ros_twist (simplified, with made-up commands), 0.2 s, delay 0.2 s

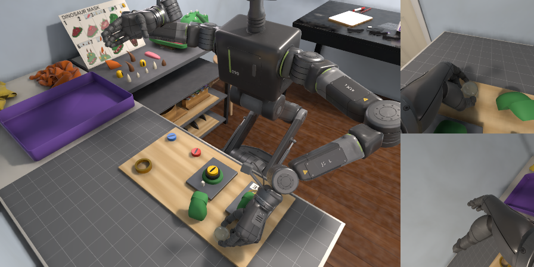R 511 -153 435, 77 63 -11, 63 -77 -1, 96, tips 15 -12 123, 21 106 124, 4 106 125, -13 107 122, -28 104 102. L 624 306 30, 32 -55 -77, -86 -50 0, 23, tips 15 -20 124, 15 -73 125, 6 -44 71, -10 -41 63, -21 -39 56. Base. Camera 934 515 733, -55 -50 -67, -66 75 -2

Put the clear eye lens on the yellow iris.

right_twist: {linear: {x: -0.001, y: 0.002, z: 0.000}, angular: {x: 0.00, y: 0.00, z: 0.00}}
right_gripper: {position: 0.096}
right_thumb: {thumb_x: 0.000, thumb_y: 0.000, thumb_z: 0.000}
right_index: {index_x: 0.000, index_y: 0.000, index_z: 0.000}
right_middle: {middle_x: 0.000, middle_y: 0.000, middle_z: 0.000}
right_ring: {ring_x: 0.000, ring_y: 0.000, ring_z: 0.000}
right_little: {little_x: 0.000, little_y: 0.000, little_z: 0.000}
left_twist: {linear: {x: -0.091, y: -0.097, z: 0.130}, angular: {x: -0.02, y: 0.01, z: -0.21}}
left_gripper: {position: 0.008}
left_thumb: {thumb_x: 0.000, thumb_y: 0.000, thumb_z: 0.000}
left_index: {index_x: 0.000, index_y: 0.000, index_z: 0.000}
left_middle: {middle_x: 0.000, middle_y: 0.000, middle_z: -0.008}
left_ring: {ring_x: 0.000, ring_y: 0.000, ring_z: -0.009}
left_little: {little_x: -0.003, little_y: 0.005, little_z: -0.004}
cmd_vel: {linear: {x: 0.000, y: 0.000}, angular: {z: 0.00}}
